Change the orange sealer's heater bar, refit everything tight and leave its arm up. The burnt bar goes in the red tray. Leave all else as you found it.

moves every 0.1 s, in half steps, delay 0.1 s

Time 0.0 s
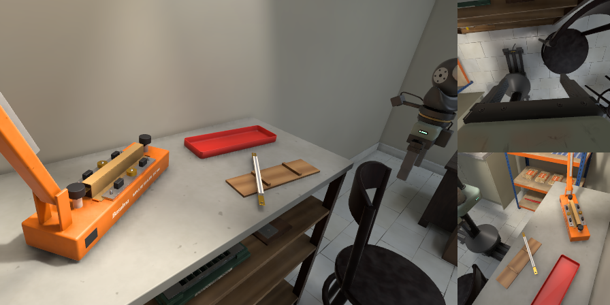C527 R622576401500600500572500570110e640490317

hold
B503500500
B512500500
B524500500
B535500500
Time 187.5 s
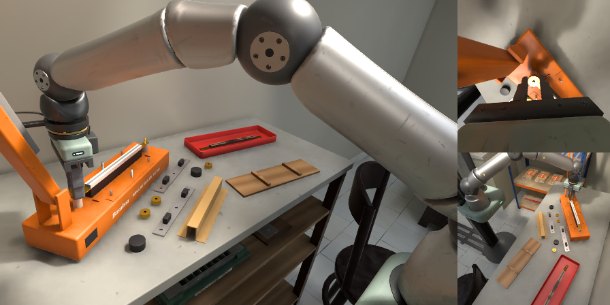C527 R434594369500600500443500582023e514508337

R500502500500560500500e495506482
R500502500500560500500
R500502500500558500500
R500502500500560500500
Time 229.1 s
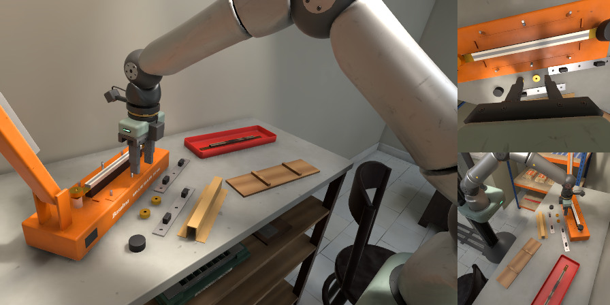C527 R460593395497600501531499595044e532494359

R520522397501476497500
R522522398501476497500
R522524401498478497500
R518526408498478497500
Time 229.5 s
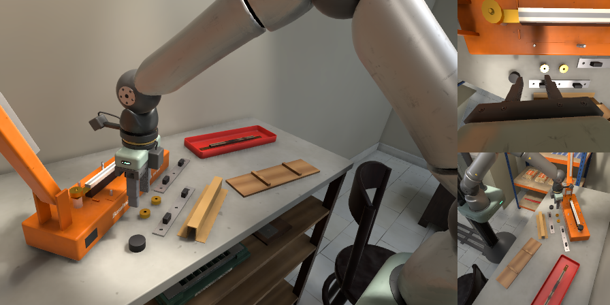C527 R464598372499600501513499599044e534487349

R513528433499482498500
R507524461497488499500
R505514482497492499500
R501504494
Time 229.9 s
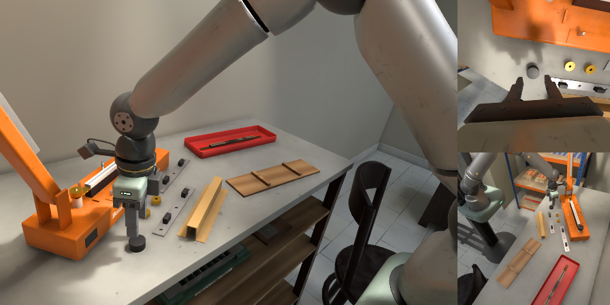C527 R467604359500600500501500600044e534486345

hold
hold
hold
R500514500
R500530500
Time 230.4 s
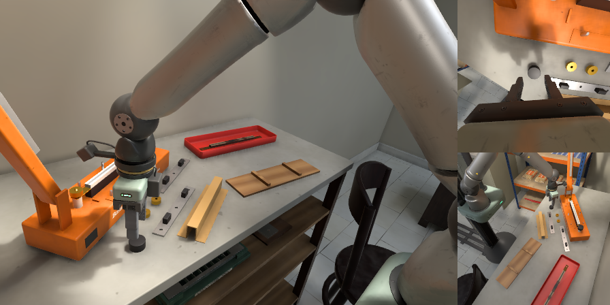C527 R467604359500600499500501600044e533486345

R500540500
R500538500
R500534500
R500526500
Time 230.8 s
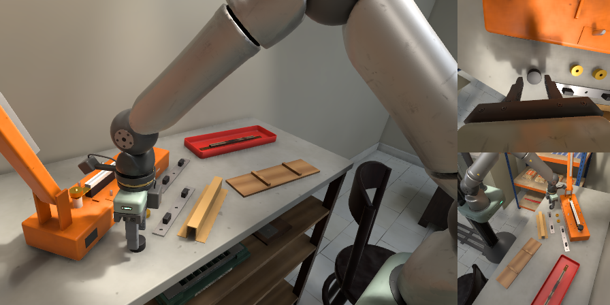C527 R467610359500600499500501600044e530490346

R500514500
hold
hold
R500500500500500500460
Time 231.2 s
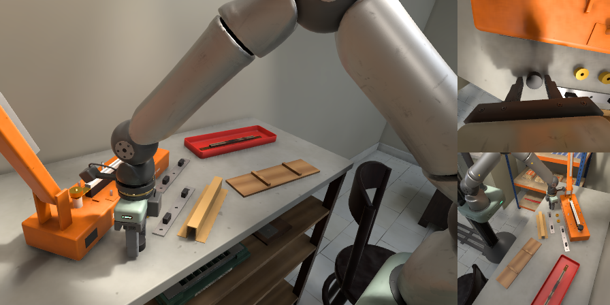C527 R467615359500600499500501600044e528492346

R500500500500500500460
R500500500500500500460
R500500500500500500490
R500500500500500500490
R500500500500500500490
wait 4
R497480502500496500500
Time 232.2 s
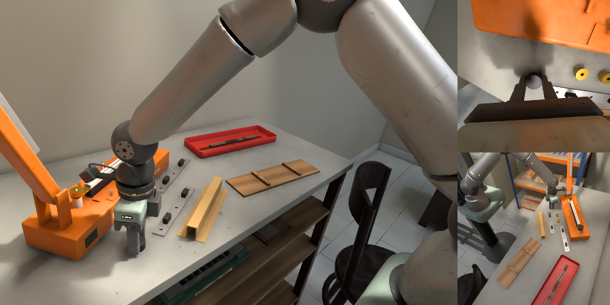C527 R467615359500600499500501600032e528492346

R491458504500490500500
R474442508500480500500
R453432513500470500500
R438432516502466499500
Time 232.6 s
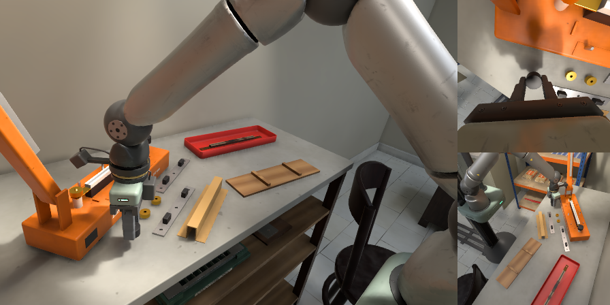C527 R462605360500600499489501599032e531489347

R429436519500466500500
R425440522500464500500
R425444522501464502500
R427456518501464502500
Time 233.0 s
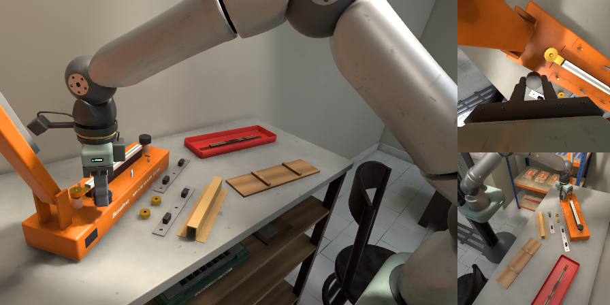C527 R447591365501600500462500592032e528493349

R435470518500464500500
R456494513500472500500
R477512506500480500500
R491512501
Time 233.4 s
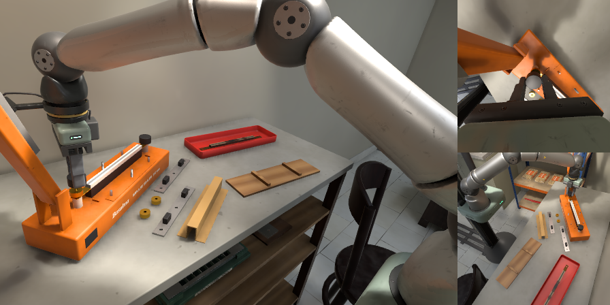C527 R435586368501600500443500582032e521504352

hold
R500500500501500502500
hold
hold
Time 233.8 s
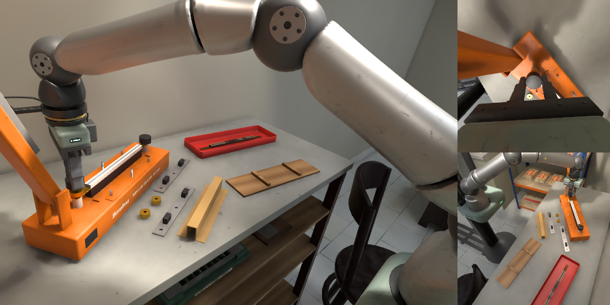C527 R434587368500600500439500579032e520506352

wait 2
R500502500
R500504500
R500506500
R500508500
R500510500
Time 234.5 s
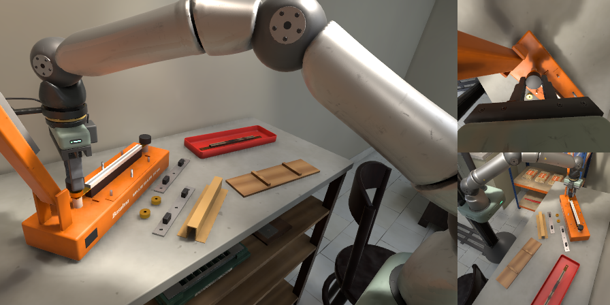C527 R434588369500600500439500579032e520506352

R500512500498500501500
R500512500
R500510500
R499510498
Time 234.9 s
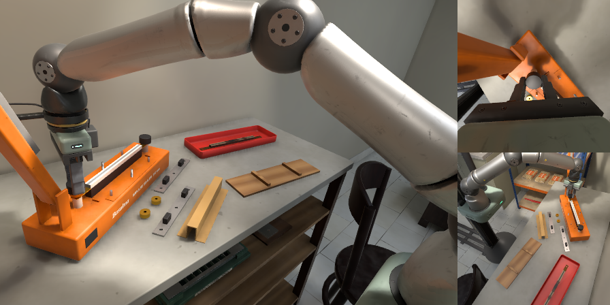C527 R434590369500600500439500579032e520507352

R500510500
R500512500
R500512500
R500514500
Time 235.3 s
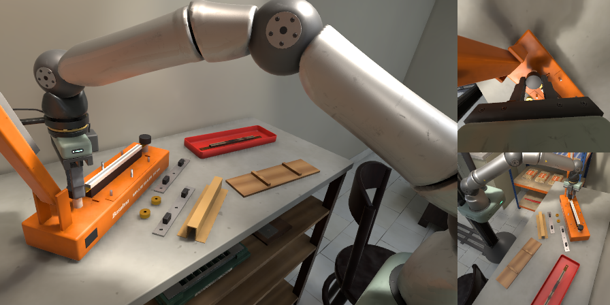C527 R434592369500600500439500579032e519507352

R500518500
R500524500
R500528500
R500530500
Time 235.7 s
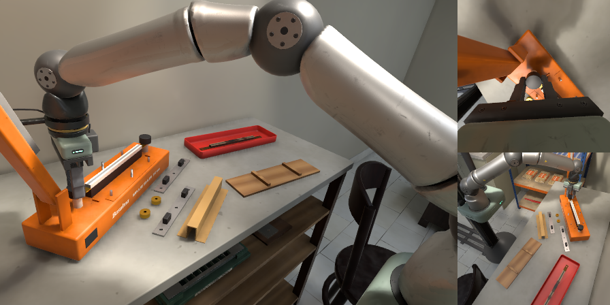C527 R434593369499600500439500579032e519508353

hold
hold
R500514500
R500502500
